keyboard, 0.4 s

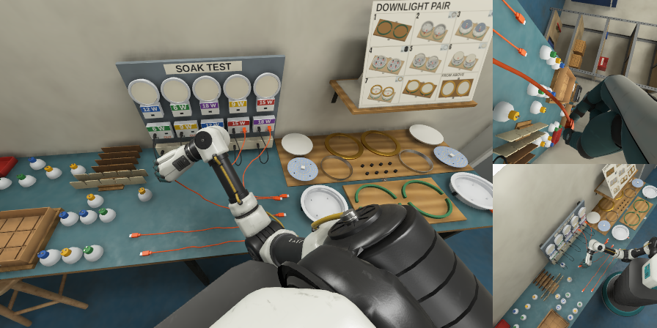R -271 510 399, -73 55 40, -47 1 -88, 1, tips 15 37 124, 16 60 125, 7 45 63, -10 42 56, -22 42 51. Base. Head -36 50. Camera 717, 0 77 64, 100 0 0

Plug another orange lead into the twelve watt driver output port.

> d42 r28 w54 i1 e16 x1 thumb -1 -7 2 index -2 6 3 middle 0 0 1 ring 1 1 -1
